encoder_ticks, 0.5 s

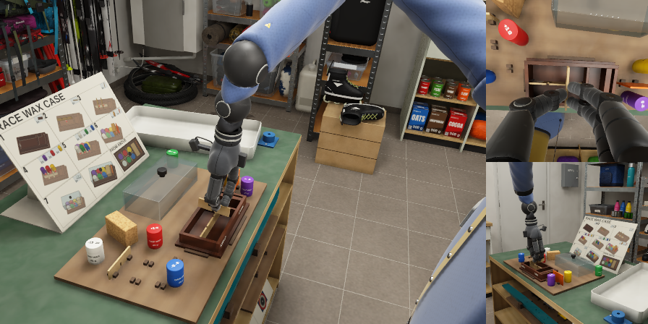R joints 122 20 -125 120 -56 9 -104, 666 -35 95, 11 1 -99, 33 -95 2, 0, tips 0 -11 176, 15 10 178, -15 10 178. Torso joints 615. Camera 146 590 687, 51 -70 -51, -79 -61 6
3438,2277,627,3408,1411,2153,862,0,0,-11,176,15,10,178,-15,10,178,615

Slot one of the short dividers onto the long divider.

3430,2266,621,3410,1408,2134,861,0,0,1,170,15,0,173,-15,0,174,615
